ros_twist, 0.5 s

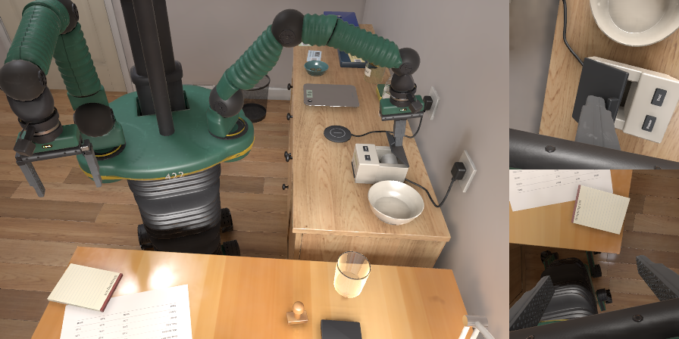R 390 -225 259, 0 0 -100, 0 -100 0, 110. L 304 674 137, 5 16 -99, -32 -93 -17, 0. Base. Camera 1094 18 868, -72 19 -67, 25 97 0

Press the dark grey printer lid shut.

right_twist: {linear: {x: 0.000, y: 0.001, z: 0.000}, angular: {x: 0.00, y: 0.00, z: 0.00}}
right_gripper: {position: 0.110}
left_twist: {linear: {x: -0.013, y: -0.036, z: -0.080}, angular: {x: -0.26, y: 0.08, z: 0.00}}
left_gripper: {position: 0.000}
cmd_vel: {linear: {x: 0.000, y: 0.000}, angular: {z: 0.000}}
